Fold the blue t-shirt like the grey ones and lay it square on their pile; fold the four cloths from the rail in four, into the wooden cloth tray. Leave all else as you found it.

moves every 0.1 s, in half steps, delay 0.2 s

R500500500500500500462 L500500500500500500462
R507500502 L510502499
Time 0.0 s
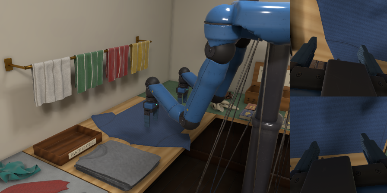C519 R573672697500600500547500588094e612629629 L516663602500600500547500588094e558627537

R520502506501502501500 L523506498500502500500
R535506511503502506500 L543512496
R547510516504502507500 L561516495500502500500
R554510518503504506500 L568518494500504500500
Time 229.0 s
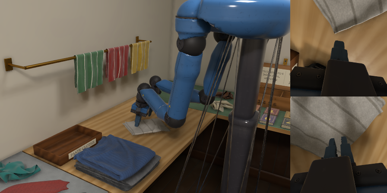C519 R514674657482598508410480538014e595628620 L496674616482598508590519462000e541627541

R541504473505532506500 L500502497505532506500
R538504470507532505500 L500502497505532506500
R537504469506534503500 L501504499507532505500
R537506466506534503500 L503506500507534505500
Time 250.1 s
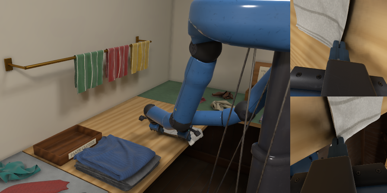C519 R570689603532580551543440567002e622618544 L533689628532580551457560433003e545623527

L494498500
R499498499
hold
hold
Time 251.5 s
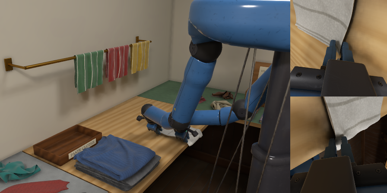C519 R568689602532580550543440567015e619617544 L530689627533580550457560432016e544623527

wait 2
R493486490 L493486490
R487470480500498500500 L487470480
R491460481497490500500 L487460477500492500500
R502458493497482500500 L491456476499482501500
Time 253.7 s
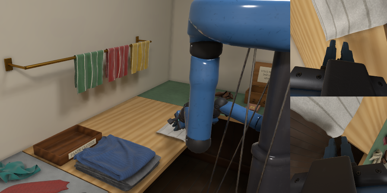C519 R594672622475576560473435571015e661630528 L552672605475575561526566429016e558629490

R522512521513468505500 L549514482511466503500
R518516519510466507500 L549518485510468507500
R516524518510466507500 L551524488508468509500
R515530516511468509500 L554530491510466507500
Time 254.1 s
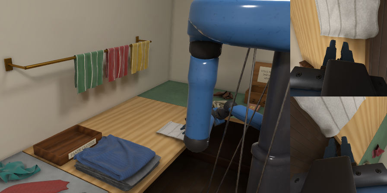C519 R599675627457569558460428556015e664629524 L563675601457568559540573444016e557629492

R514536515509468510500 L557536494510466507500
R512538513509468510500 L557540494508468509500
R509532510510474507500 L547534495507474507500
R505522506507480505500 L534522496504482504500
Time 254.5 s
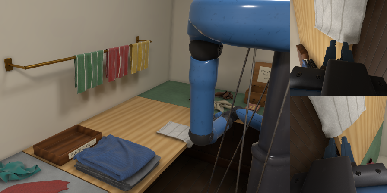C519 R602682630439562550453421540015e662630526 L575682599439561551546580461016e564629504

R501510501 L516512496501490501500
L503504497
R499500499500500500500
hold
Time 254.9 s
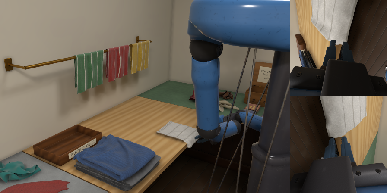C519 R603686632431558545452418531015e661629531 L582686598431556545547583469016e573627514

hold
R497504500500500500540 L499504501500500500540
R494510500500500500540 L494510500500500500540
R490516498500500500540 L489516500499500499540
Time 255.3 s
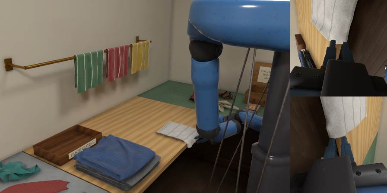C519 R603686632431558545452418531015e661629531 L581686598431557545548582469016e573627514

R486520499500500500540 L486520499499502499540
R484520504500500500540 L484522504500502500540
R484520506500500500540 L484520506500500500534
R484518509500500500534 L484518509
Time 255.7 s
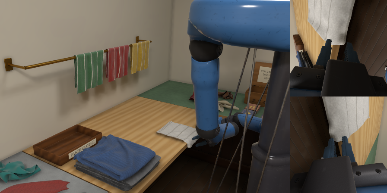C519 R600690632431557545452418531025e661629532 L579690598431557545548582468040e573627514

R483516511 L484516512
R481512512 L481512512
R480508513 L480508511
R480504513 L478506512
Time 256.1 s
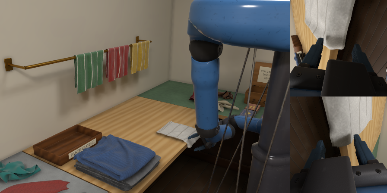C519 R597694634431557544452418531066e659629537 L575694601431557545548582469067e573626516

R478502512 L480504513
R483500511 L481500512
R488500508 L487500509
R493500504
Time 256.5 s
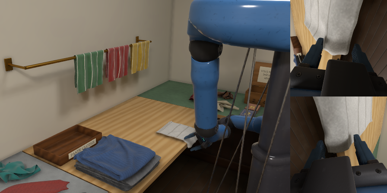C519 R592695637431557545452418531066e657628542 L570696603431558544548582468067e572626517

hold
L500498500
hold
hold
R497500503 L497500500
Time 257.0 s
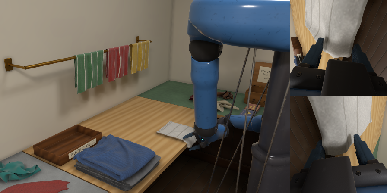C519 R591695638431557545452418531066e656628543 L569695604431558544548582469067e572626517

R496500504 L493500501
R496500504 L493498504
R494498503 L494496503
R497492503 L497492500
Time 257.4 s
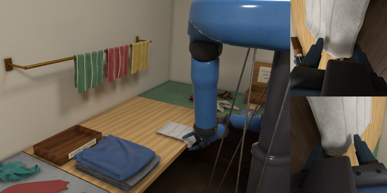C519 R590695638431557544452418531066e656628544 L568696605431558544548582469067e571626517

R500486500 L499488499
R501484499 L500484500
R501482499 L501482499
R501484499 L501482499
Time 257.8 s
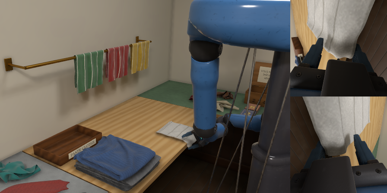C519 R590694638431557545452418531066e656628544 L568694605431558545548582468067e570627516

R501484499 L501484499
R501484499 L501486499
R501486499 L501486499
R503486497 L503486497
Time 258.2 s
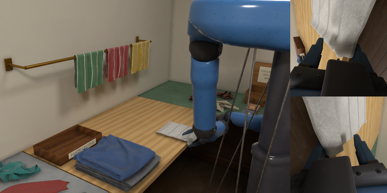C519 R590690638431557545452418531066e656628542 L568690605431558545548582469067e570627515

R506488497 L506488497
R506490497 L506490497
R503492497 L503492497
L501496499
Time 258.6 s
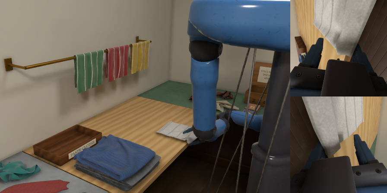C519 R591687638431557545452418531066e657628541 L569687604431558545548582469067e569627514

hold
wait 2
R501500499500500500464 L501500499501500499464
R503502497 L503502497
R506504495 L507504496
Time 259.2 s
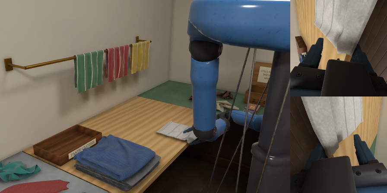C519 R591687638431557544452418531066e657629540 L569686604431558544548582469067e569627513

R506506495 L509506495
R507506496 L509506495
R509506495 L507506496500498500500
R506504495499500501500 L507504496
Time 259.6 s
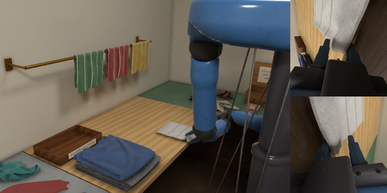C519 R592687637431557545452418531034e658629539 L570687603432558545549582469032e569627513

R504502496 L506504497
hold
hold
R500500500
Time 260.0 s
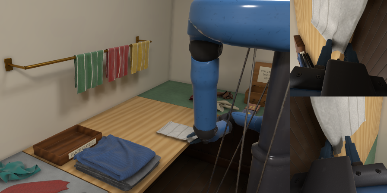C519 R593688636431557544452418532030e658629538 L572689602431558544549582469031e570627514

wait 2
R503500497 L503498497
R509498495501500499500 L504498496
R510498493 L503498494500502503500
R510500493 L503498494
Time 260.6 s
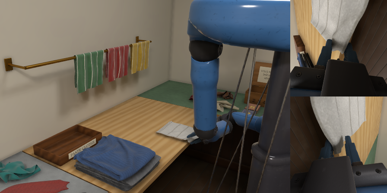C519 R594689635431557544452418532030e658629538 L572688602431558544549582469031e570627514

L503498497500500500500
hold
L500500500
hold
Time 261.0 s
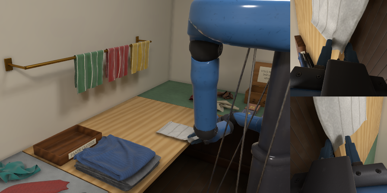C519 R596689634431557545452418531030e659629536 L573688601431557545548582469031e570627514

R500498500500500500470 L500500500500500500490
R501500499 L501502499500500500490
R503504497 L503506497500500500490
R503506497 L503506497
R501504499 L501506499
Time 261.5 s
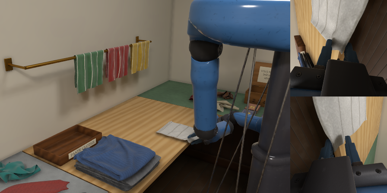C519 R596689634431557545452418531027e659629536 L573689601431557545548582469031e570627514

R501502499 L501504499500500500490
L501500499500500500490
L500500500500500500490
L500500500
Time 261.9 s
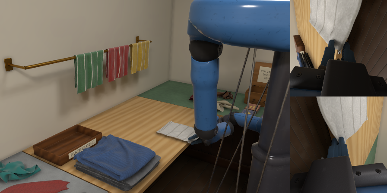C519 R596689634431557545452418531003e659629536 L574690601431557545548582469021e571627514

L500500500500500500495
L500498500500500500495
hold
L500500500
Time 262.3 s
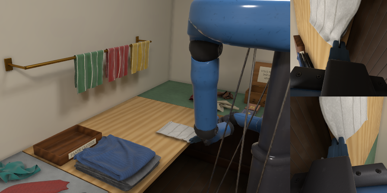C519 R596689634431557545452418531003e659629536 L574690601431557545548582469003e571627514

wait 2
R494488503500498497500 L497488503499500499500
R488476508499498496500 L491474505496500496500
R481462512496500496500 L486460508496500493500
R477452513495500494500 L481450512496500493500
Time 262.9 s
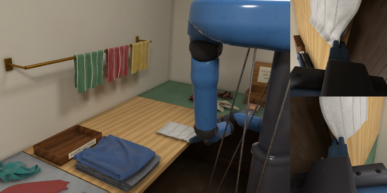C519 R596689634431558544451418531003e659629536 L573689601431557544548582469003e571627514

R475446515495500491500 L478446515495500491500
R477448516495502491500 L475448515495500491500
R475450517495502491500 L475448517495502494500
R474450519496504493500 L475450520495504494500
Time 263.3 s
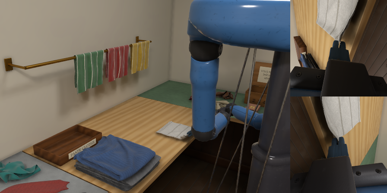C519 R591679637434563542447422533003e658629539 L570679604435563542553577465003e567628511

R474450519496504493500 L474452522496504493500
R472450520493504493500 L471452521496504493500
R474452519493504493500 L471452521496504493500
R477454516495504491500 L471452521495504494500
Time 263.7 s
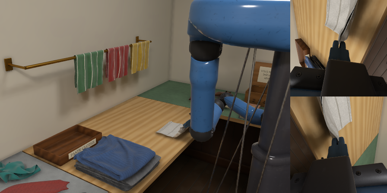C519 R586668641439568542444427538003e654628544 L564668608440569541557573461003e565628511

R484452515496506493500 L472450523495506494500
R488448514495508494500 L475450523495508494500
R494448511495510494500 L475450523496510496500
R495446510496514496500 L475448523497512497500
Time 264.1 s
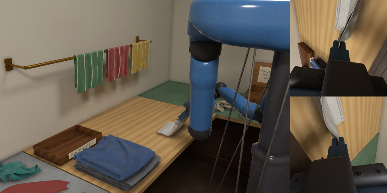C519 R581657645445573541441431543003e650625551 L557657613446573540559568456003e565628514

R495448510497516497500 L475446526497514497500
R495446510497516497500 L476446527497516497500
R498446510497516497500 L479446525497516497500
R498446507497516497500 L483446523497516497500
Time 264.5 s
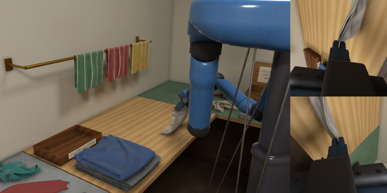C519 R580646647452576544444435551003e646624555 L552646618452576543556565449003e564627519

R500446506497516497500 L492446521499516499500
R503446503497518497500 L499446517499518499500
R507446499500522500500 L504444516501522499500
R513444493504526502500 L506444516504524502500
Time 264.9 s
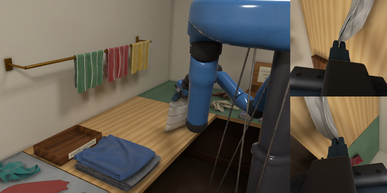C519 R579634649459578548449437559003e642621559 L548634624459578547551562441003e563625526

R520444489504526502500 L508446514504526502500
R526444484503526503500 L508444514504528502500
R531446480503528503500 L509444516506528503500
R533448477504526502500 L509448516506526503500
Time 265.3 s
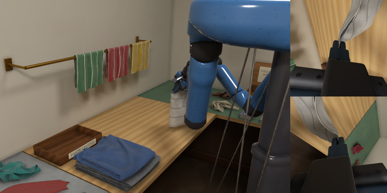C519 R582622648468577556461436566003e639620560 L550622627469577555539564433003e562623530

R529458479504520502500 L507456513504520502500
R520470484503516500500 L505468509501514501500
R512484492 L504484504500508500500
R503494497500502500500
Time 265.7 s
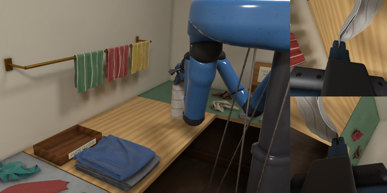C519 R589610643477574563475433570003e638620559 L552610631478575563525567430003e561621535

hold
hold
hold
B500501501
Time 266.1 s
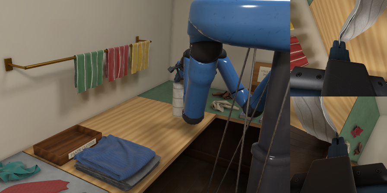C519 R590608642480574564477433571003e637620559 L552608631481575564522567429003e561620537

B503504508
B507511520
L496500501500500500500 B511518532
B515524542
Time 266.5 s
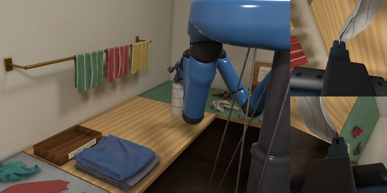C519 R589608642479574564477433570003e636620559 L550608631480575564523567429003e559620536

B518530552
B520535561
B522538568
B524541573
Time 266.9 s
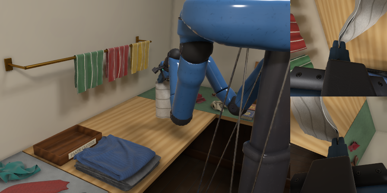C519 R558609641471574561468433567003e616620564 L522608625472575560531567432003e543620532

B524542575
B524543576
B523542574
B523540570
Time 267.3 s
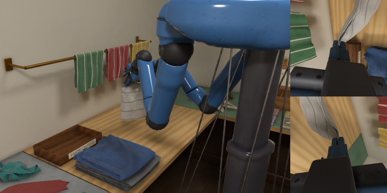C519 R507609629459574553454433558003e580620566 L475608605459575553545567441003e516620519

B521536565
B519532557
B516527548
R507498502 B513520537
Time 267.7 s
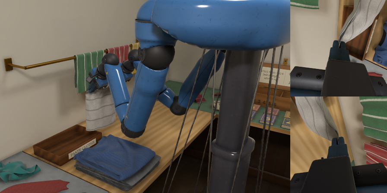C519 R459609605449574543443433547003e545620561 L433609575449575543557566452003e493620500

B509514526
B505507514
hold
hold
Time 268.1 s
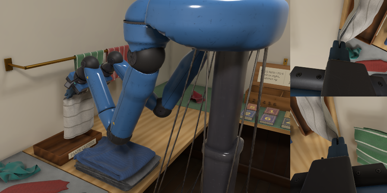C519 R436609588444574537437433540003e526620554 L414609555445575537563566459003e482620488

hold
hold
hold
hold
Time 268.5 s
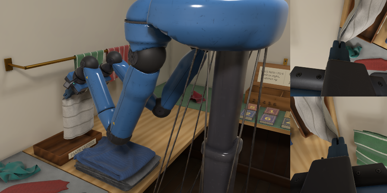C519 R436609588443574536437433540003e526620554 L414608555444575536563567460003e481620488

hold
hold
hold
hold
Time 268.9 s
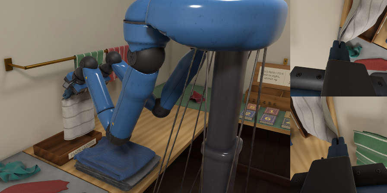C519 R435609587443574536437433539003e525620554 L413609554444575536563567460003e481620488

hold
hold
hold
hold
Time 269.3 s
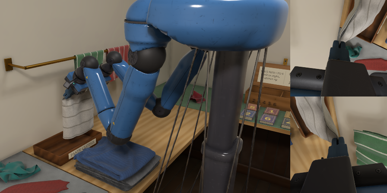C519 R436609588443574536437433540003e526620554 L414608555444575536563567460003e481620488

hold
hold
hold
hold
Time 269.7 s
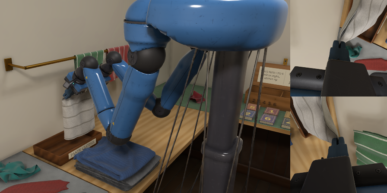C519 R436609588443574536437433540003e525620554 L414608554444575536563567460003e481620488

hold
hold
hold
hold
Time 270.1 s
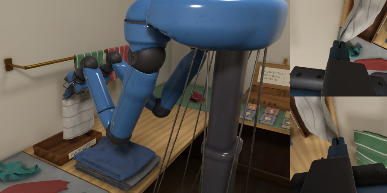C519 R436609588443574536437433540003e526620554 L414608554444575536563567460003e481620488

hold
R499508501 L499508501
R496518504499500499500 L496520504499500499500
R493530510497500497500 L493530507497500497500
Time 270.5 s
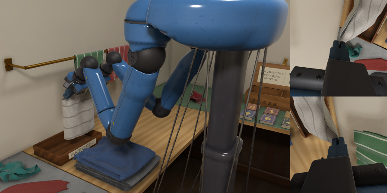C519 R436609588443574536437433540003e526620554 L414608555444575536563567460003e481620488

R491538511497500494500 L491536508497500494500
R490540512497502494500 L490540509497500494500
R488540511496502496500 L490542509497500497500
R488540508496500496500 L490540509497500497500
